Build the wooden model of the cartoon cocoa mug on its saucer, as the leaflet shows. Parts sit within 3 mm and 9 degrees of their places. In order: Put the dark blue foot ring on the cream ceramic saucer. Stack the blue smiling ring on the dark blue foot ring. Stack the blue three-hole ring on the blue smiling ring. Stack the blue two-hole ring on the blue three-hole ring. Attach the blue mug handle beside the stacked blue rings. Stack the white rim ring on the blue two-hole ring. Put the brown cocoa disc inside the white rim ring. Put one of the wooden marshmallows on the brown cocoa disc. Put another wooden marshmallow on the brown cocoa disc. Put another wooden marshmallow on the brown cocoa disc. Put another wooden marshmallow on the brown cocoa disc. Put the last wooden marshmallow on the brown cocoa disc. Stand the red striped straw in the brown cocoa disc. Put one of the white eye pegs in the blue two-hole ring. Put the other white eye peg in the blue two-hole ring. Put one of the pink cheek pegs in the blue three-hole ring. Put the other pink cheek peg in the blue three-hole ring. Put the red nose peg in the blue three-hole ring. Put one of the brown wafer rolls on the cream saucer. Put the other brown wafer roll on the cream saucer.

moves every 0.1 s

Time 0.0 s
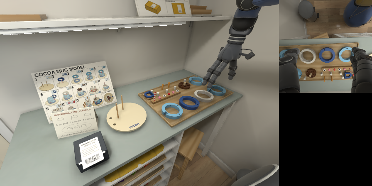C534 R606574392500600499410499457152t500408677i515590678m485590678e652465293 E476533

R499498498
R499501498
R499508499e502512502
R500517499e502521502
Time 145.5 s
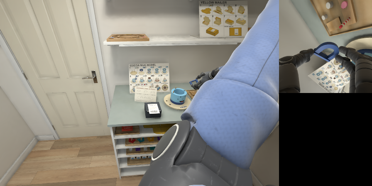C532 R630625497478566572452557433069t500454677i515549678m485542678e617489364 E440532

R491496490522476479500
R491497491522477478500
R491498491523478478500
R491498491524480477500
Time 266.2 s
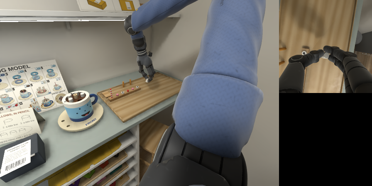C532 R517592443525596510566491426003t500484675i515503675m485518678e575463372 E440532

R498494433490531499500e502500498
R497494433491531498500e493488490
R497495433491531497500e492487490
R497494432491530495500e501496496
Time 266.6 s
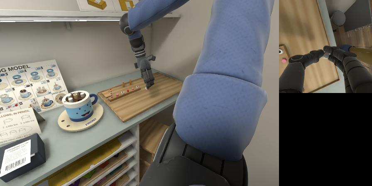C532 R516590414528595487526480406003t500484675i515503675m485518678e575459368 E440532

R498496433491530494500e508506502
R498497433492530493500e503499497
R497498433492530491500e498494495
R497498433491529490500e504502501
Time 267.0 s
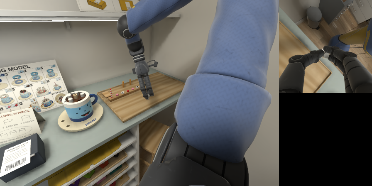C532 R515589385529590466481471406003t500484675i515503675m485518678e577457364 E440532

R497499436492527489500
R498500443492524489500t500507498m500487495
R499500456494518492500
R499500470495512494500
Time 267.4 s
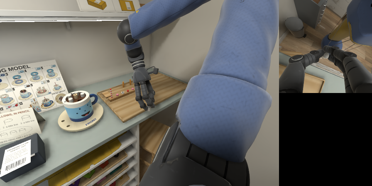C532 R515589365529583452452469418004t500484676i515503675m485518678e584463367 E440532

R499499483497507497500
R499499493498503499500
hold
hold
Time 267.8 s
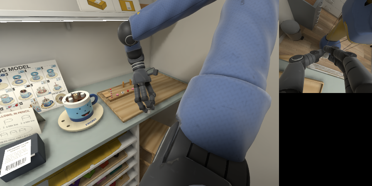C532 R515589361528581448446468422004t500484676i515503675m485518678e585465368 E440532

hold
hold
R500499498
R500500498
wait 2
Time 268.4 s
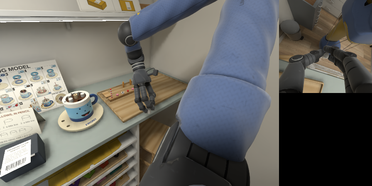C532 R515589361528581448446468422004t500484676i515503675m485518678e585465369 E440532

hold
B500501502
B498504508
B496508517
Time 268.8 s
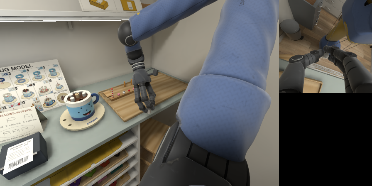C532 R515589360528580448446468422004t500484676i515503675m485518678e586465368 E440532

B495513527
B493517536
B491521544
B490525552
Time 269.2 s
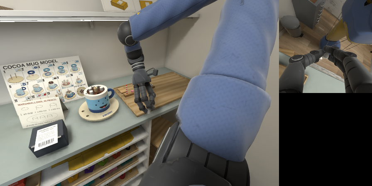C532 R515589360528581448446468422004t500484676i515503675m485518678e588465368 E440532

B488529559
B486531565
B485533571
B484535574
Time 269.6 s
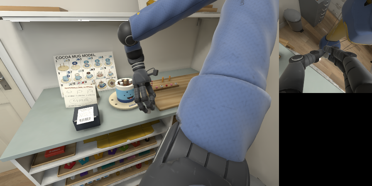C532 R515589360528580448446468422004t500484676i515503675m485518678e590465368 E440532

B483537578
B483538580
B483539581
B482539582
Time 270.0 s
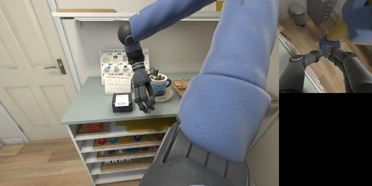C532 R515589360528580448446468422004t500484676i515503675m485518678e585465368 E440532

B483538580
B483537578
B483536576
B485534571
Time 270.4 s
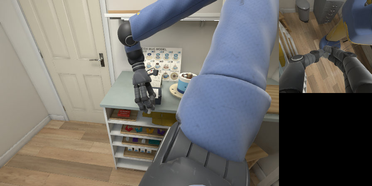C532 R515589361528580448446468422004t500484676i515503675m485518678e590465369 E440532

B486532566
B487528560
B489525553
B491521544
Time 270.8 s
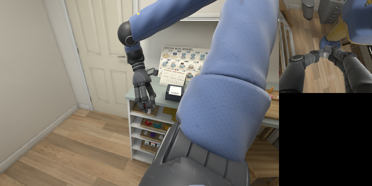C532 R515589361528580448446468422004t500484676i515503675m485518678e588465369 E440532

B493517536
B495513527
B497509518
B498504509
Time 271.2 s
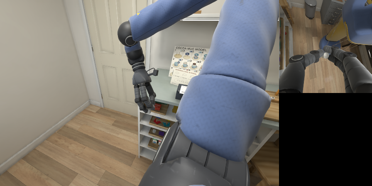C532 R515589361528581448446468422004t500484676i515503675m485518678e586465369 E440532

hold
hold
hold
hold
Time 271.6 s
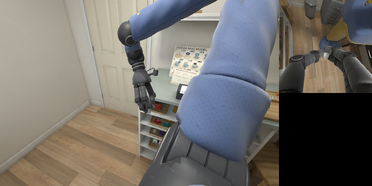C532 R515589361528581448446468422004t500484676i515503675m485518678e585465369 E440532

R500499498
hold
Re499499507
Re499497511
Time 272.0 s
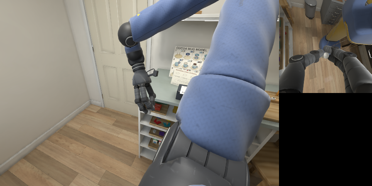C532 R515591361528580448446468422004t500484676i515503675m485518678e585467369 E440532

R500500498e499496514
Re500496514
R500499499e500495514
Re499495513
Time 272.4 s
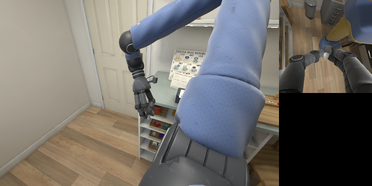C532 R515599361528580447446468422004t500484676i515503675m485518678e585472375 E440532

Re499495512
R500498498e499496511
Re500497508
hold
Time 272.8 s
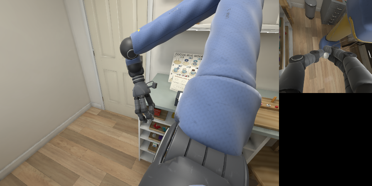C532 R515605360528580448446468422004t500484676i515503675m485518678e585476379 E440532

Re500499503
hold
hold
hold
hold
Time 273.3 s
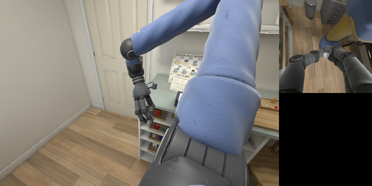C532 R515606360528580448446468422004t500484676i515503675m485518678e585477380 E440532

R508494502500502500500
R518490508500504500500
R533488515500506500500
R546489520500509500500
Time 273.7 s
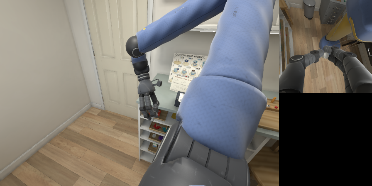C532 R523603365525580446442468425004t500484676i515503675m485518678e591474373 E440532

R555490525500511499500
R557491527501511499500
R557492527501511499500e508483473
R559493527500512499500e503485478
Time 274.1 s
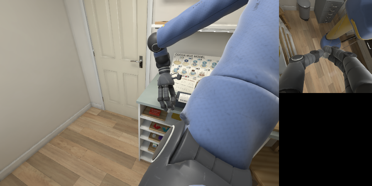C532 R546600377514581442430467437004t500484676i515503675m485518678e600467358 E440532

R558494527500512498500
R559495528501511498500
R558495528501511498500
R559495528501512499500
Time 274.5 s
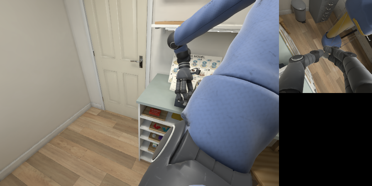C532 R570598390503580441419467451004t500484676i515503675m485518678e601463353 E440532

R559495528500512499500
R559495528500511498500
R557497528501511498500
R557497528501512498500
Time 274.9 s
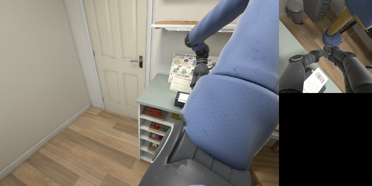C532 R596596403492580441411467467004t500484676i515503675m485518678e599464356 E440532

R558497527500512499500
R557497527500511499500
R552498526500510498500
R547499523500510498500
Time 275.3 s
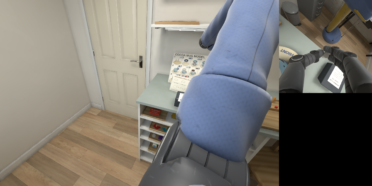C532 R619595416482580443407467484004t500484676i515503675m485518678e591471370 E440532

R545499521501509499500e475532546
R544500521501508499500e477533542
R543499520501508499500e485536537
R543500519501509499500e497544533
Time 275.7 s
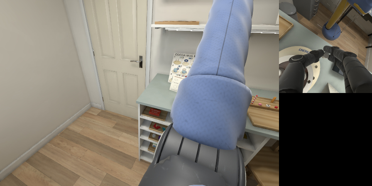C532 R638595425474580446406467496004t500484676i515503675m485518678e582483386 E440532

R546500521501510499500e507553531
R540501518501508499500
R528501512500506499500
R514500505e511524507
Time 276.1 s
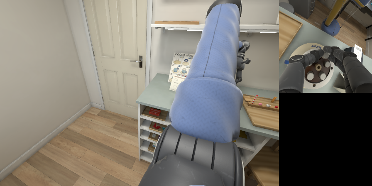C532 R653595433469580449406468507004t500484676i515503675m485518678e585499394 E440532

Re508513503
hold
Ri500499500m500486495
R500500500501500500500
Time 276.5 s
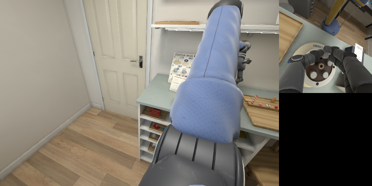C532 R656595434468581450406468508004t500484676i515502675m485518678e586499394 E440532

hold
hold
R500501499
R500503499500500499500
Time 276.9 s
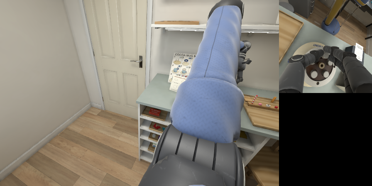C532 R656595434468581450406468508003t500484676i515502675m485517678e587499394 E440532

R500504499
R501504499
R501504499
R501503499
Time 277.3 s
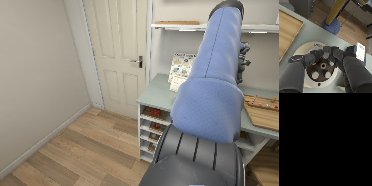C532 R656597434469581450405469508003t500484676i515502675m485517678e588501394 E440532

R501503499
R500504499500500499500
R500504498
R499503498
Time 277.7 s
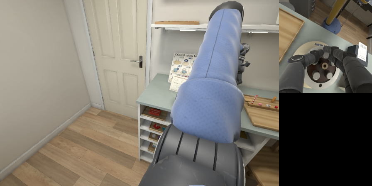C532 R657600435469581450405469508003t500484676i515502675m485517678e588502394 E440532

hold
R500500499
hold
hold
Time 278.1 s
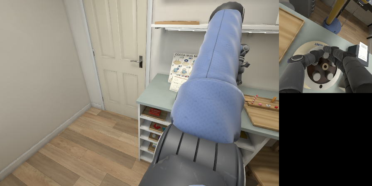C532 R657601435470581450405470508003t500484676i515502675m485517678e589502394 E440532

hold
Rt500506498m500489496
Rt500502499m500496499
Rt500499500i500501500m500501500
Rt500498500i500502500m500502500
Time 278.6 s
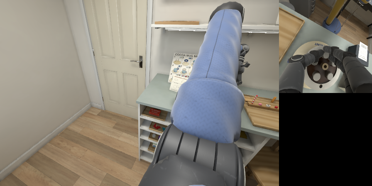C532 R657601435470581450405470508005t500483676i515502675m485519678e589502394 E440532

Rt500497500i500504500m500503499
Rt500495500i500505500m500503499
Rt500494501i500513502m500504500
Rt500493501i500514503m500503500
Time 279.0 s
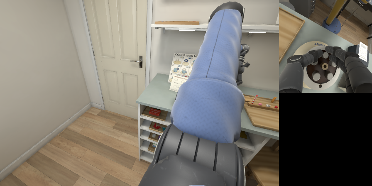C532 R657600435470581450405470508012t500481675i515508675m485522678e589502394 E440532

R499498498t500493502i500512503
R500494498t500493502i500507502
R500488498t500493502m500499500
R500485498t500495501m500497500
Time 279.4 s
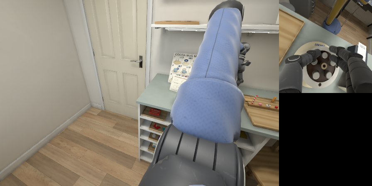C532 R657597435470581450405470508026t500473677i515520678m485523678e588501394 E440532

R499485499t500502499i500501500
R499490499t500505499
Ri500501500
hold
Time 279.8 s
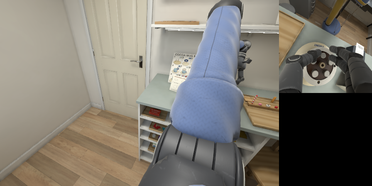C532 R657594435470581450405470508021t500477676i515521678m485521678e586499394 E440532

hold
R500498498
hold
R499498498
R498497499
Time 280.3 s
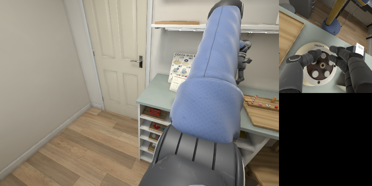C532 R657594435470581450405470508021t500477676i515521678m485521678e586499394 E440532

hold
hold
hold
R500506498
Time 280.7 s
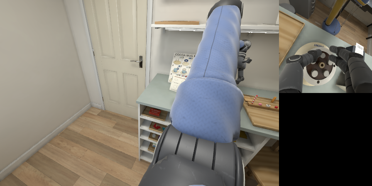C532 R656594435470581450405470508021t500477676i515521678m485521678e586499394 E440532

R500513498
R499515499
R499511499
R499505498
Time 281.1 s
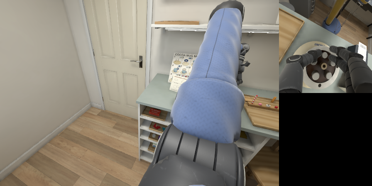C532 R656600435469581450405469508021t500478676i515521678m485521678e588501394 E440532

R499500498500500500500
hold
Rt500499501
Rt500503501i500496500m500497500
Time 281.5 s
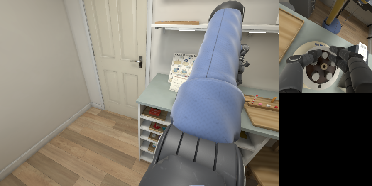C532 R656600435470581450405470508019t500479676i515521678m485521678e588502394 E440532

Ri500495500m500496500
Rt500504500m500496500
Rt500505500i500495500m500496500
Rt500501500i500495500m500501500
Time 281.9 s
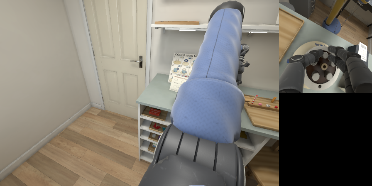C532 R656600435470581450405469508011t500483677i515515678m485518678e588502394 E440532

Rt500499500i500495500
Ri500495500
Ri500495500
Rt500501500i500498500
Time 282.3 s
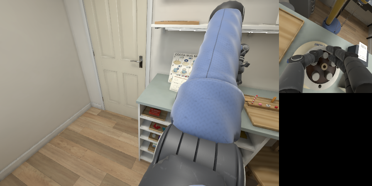C532 R656600435469581450405469508010t500482677i515509678m485519678e588502394 E440532

Rt500505498i500498499m500497499
Rt500509497i500496498m500494498
Rt500505498i500499499m500496499
Ri500499499m500495498
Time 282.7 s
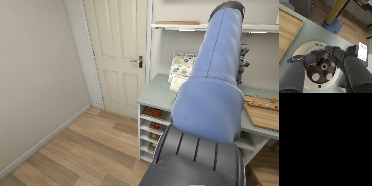C532 R656600435469581450405469508005t500486675i515507677m485519678e588502394 E440532

R499499499m500494499
R498499499m500494498
R497499499t500503499i500499500
R497499499t500504499m500493498
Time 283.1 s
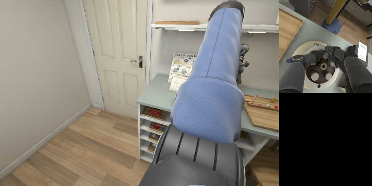C532 R656600435470581450405469508004t500486675i515506676m485518678e588501394 E440532

R497500499t500505499i500498500
R497500499t500506498i500498499m500493498
Rt500503499
Rt500499500i500502500m500498499
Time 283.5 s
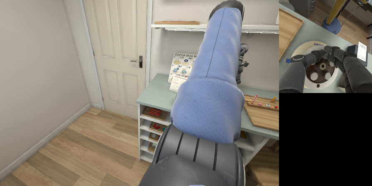C532 R655600435470581450405470508000t500488675i515505676m485516677e588501394 E440532

R501501498
R503501497i500502501e502517507
Rt500501500
Rm500496499
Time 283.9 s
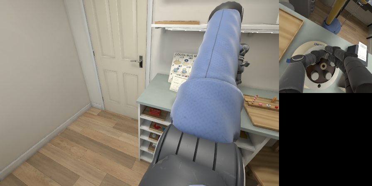C532 R656600435469581450405469508003t500487675i515507677m485518677e588502394 E440532

hold
hold
R500499498t500501500m500498500
R500498498t500499500m500500501
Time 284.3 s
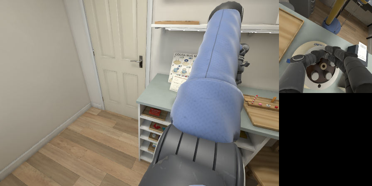C532 R656600435469581450405469508003t500487675i515507677m485518677e588502394 E440532

Rt500498500i500502500m500502500
Rt500497500i500503500m500503500
Rt500496500i500505500m500504499
R499497499t500495501i500510501m500505500
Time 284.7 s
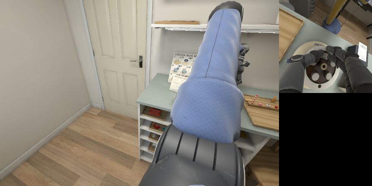C532 R656600435469581450405469508008t500484675i515509677m485521678e588502394 E440532

R499491499t500495501i500510501m500502500
R500485499t500496501i500508501m500499501
R500488498i500505501
Rt500498500
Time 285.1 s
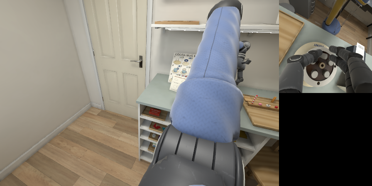C532 R656595435469581450405470508019t500479676i515520678m485522678e586500394 E440532

hold
Rt500499500
hold
hold
R499498499
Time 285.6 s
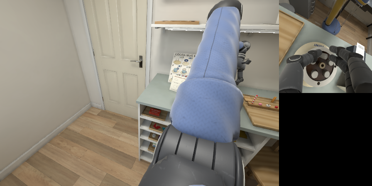C532 R656596435469581450405469508020t500478676i515520678m485521678e586500394 E440532

hold
R499499499
hold
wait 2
R501497500497498497500e492513511
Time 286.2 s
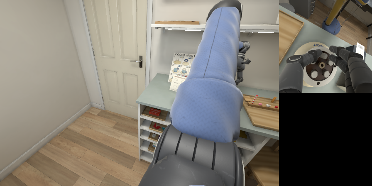C532 R656596435470581449405470508020t500478676i515520678m485521678e586500394 E440532

R502494501493495494500e482515517
R502493503491493492500e475517520
R503493503491492491500e474519520
R503494502491492492500e476520519
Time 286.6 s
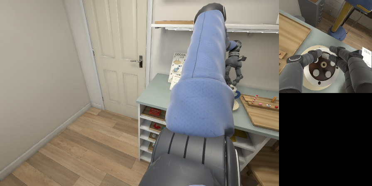C532 R658593436485576436402482501020t500478676i515520678m485521678e576503400 E440532

R503498500494495494500e486518514
R502503499497497496500
hold
R501500498
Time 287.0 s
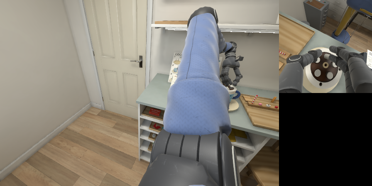C532 R659594436492573432401487498020t500478676i515520678m485521678e570505404 E440532

hold
hold
R500500498
R500501498
R501501497
